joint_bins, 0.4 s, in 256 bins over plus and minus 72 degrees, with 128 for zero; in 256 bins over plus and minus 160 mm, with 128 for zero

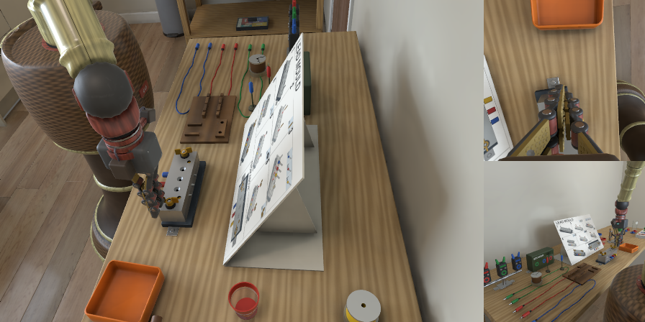R joints 50 32 30 74 0 44 40, 456 -502 86, 0 1 -100, -100 0 0, 0. Torso joints 294. Camera 788 -916 672, -22 67 -71, 97 21 -10

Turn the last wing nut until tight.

122 122 131 136 128 123 134 1 128
